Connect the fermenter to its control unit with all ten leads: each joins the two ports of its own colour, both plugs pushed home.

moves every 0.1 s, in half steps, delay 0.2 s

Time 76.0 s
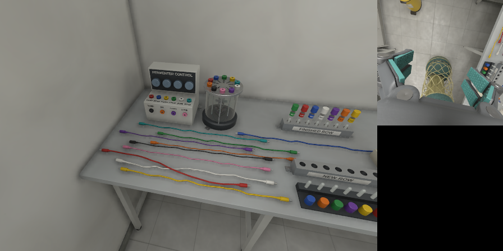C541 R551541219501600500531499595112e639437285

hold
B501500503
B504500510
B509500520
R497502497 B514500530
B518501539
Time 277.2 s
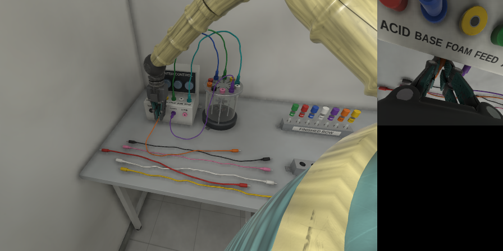C541 R464631421498600494598501482012e541498370

hold
hold
R515496522505504497500
R509496512503502497500
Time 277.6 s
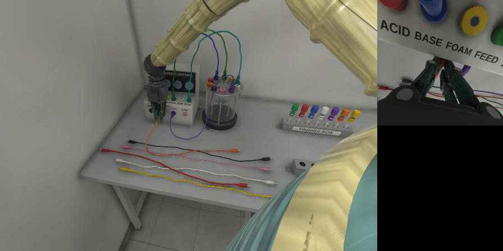C541 R464631421498600494598501482012e541498370

R505498505500502498500
R500500498500502498500
R500500498500502498500
hold
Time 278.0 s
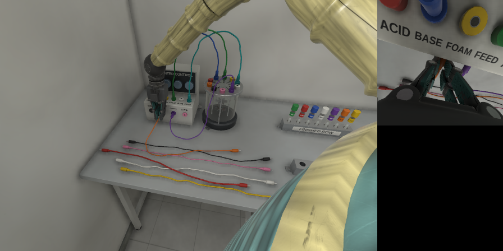C541 R464630421498600493598501482012e541497370

R500500498
R499500496
R499500496498500500514
hold
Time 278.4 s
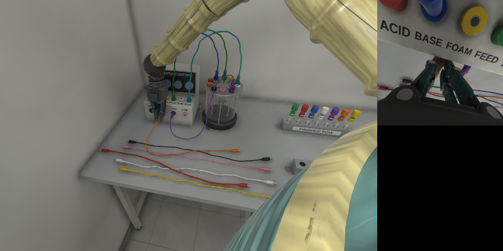C541 R464631421499600494598500481012e540497369

R499500496
hold
R502496500
R502476499e511486498
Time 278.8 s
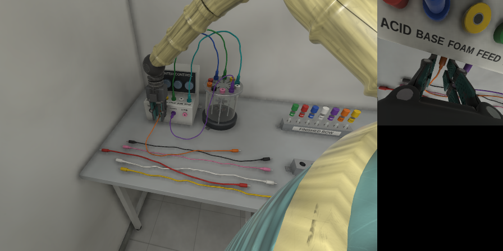C541 R464631420499600493598500482027e540498369

R499450494e514468491
R497430493e514456483
R498418491e515450479
R498408491e520444476
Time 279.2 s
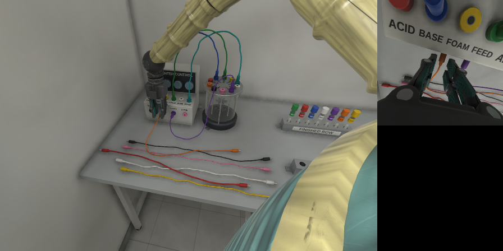C541 R464625420499600493598500482026e541494368

R497398493e522442474
R499392494e523444472
R500392492e521446470
R498394489e521450472
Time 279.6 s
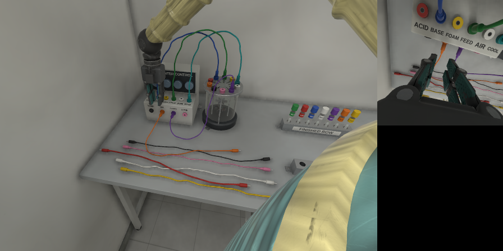C541 R463605418498600493598500482026e545482363

R499396485499498498500e521452472
R510402474497492497500e527452471
R523416456495482495500e533452471
R537452437492474492500e536460478
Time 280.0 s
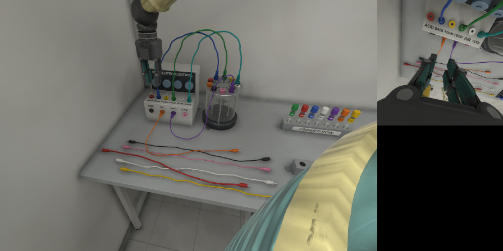C541 R463582415499600493598500482026e550470356

R544488426490468491500e534472487
R546518424488466489500e530484495
R548532425488466489500
R548538425488466489500
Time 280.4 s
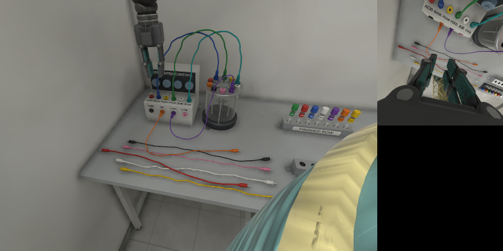C541 R471570403505599489600495501026e558461351

R551540423488466489500
R551542423488466489500e517500506
R548542425488466491500
R547542429488466491500
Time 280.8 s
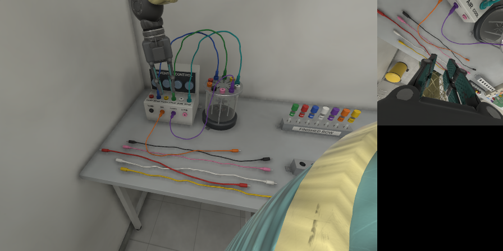C541 R482577386517597484596488527026e563458350

R548540433488466489500
R547540439488466489500e502510511
R546542445488466489500e501514515
R546542453488466491500
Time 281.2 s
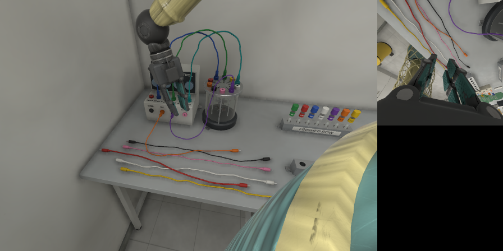C541 R492586370528594481584485552026e565458351

R545542457488466491500
R543542465490466490500
R542546477490466490500
R542548489488466489500e488530524
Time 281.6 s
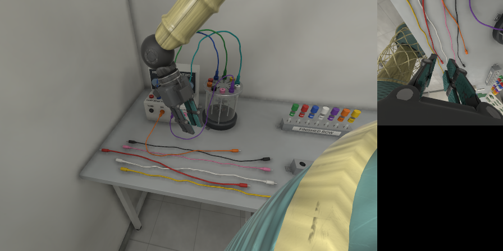C541 R503596360540590482566485573026e565461354

R541548499488466491500e490534526
R540548515490466491500e488534526
R536550529492464490500e485538527
R535554545490464490500
